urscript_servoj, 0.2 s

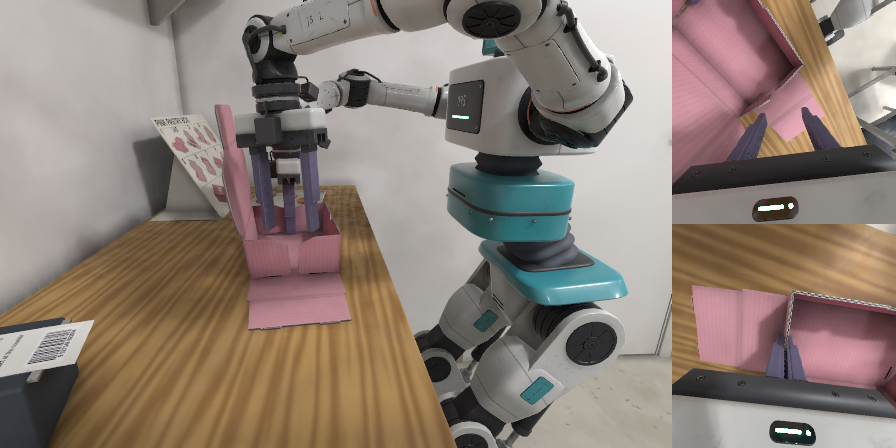R joints 100 9 -107 73 -76 79 -127, 514 -26 17, 0 -1 -100, -13 99 -1, 2. L joints 121 40 -118 90 114 -88 110, 484 246 117, -6 4 -100, -92 38 7, 65. Torso joints 275. Base. Camera 422 812 290, -2 -95 -30, -100 2 -1
servoj([1.7517, 0.1624, -1.8676, 1.2780, -1.3232, 1.3797, -2.2100]) # right
rq_move(250) # right
servoj([2.1050, 0.6935, -2.0525, 1.5656, 1.9872, -1.5349, 1.9286]) # left
rq_move(125) # left
set_torso([0.275])
set_base([0.000, 0.000, 0.0000])

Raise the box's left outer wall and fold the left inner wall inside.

servoj([1.7424, 0.1342, -1.8871, 1.2496, -1.3348, 1.3930, -2.2081]) # right
rq_move(255) # right
servoj([2.0938, 0.7253, -2.0333, 1.5380, 1.9516, -1.6274, 1.6061]) # left
rq_move(122) # left
set_base([0.000, 0.000, -0.0001])
